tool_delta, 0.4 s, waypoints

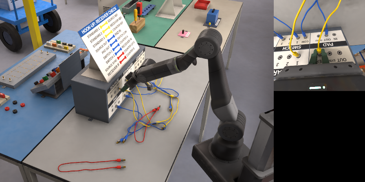R -67 968 1317, -57 78 26, -42 0 -91, 13. Camera 1136, 0 60 80, 100 0 0

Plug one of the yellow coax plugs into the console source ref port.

R487500509500500500487
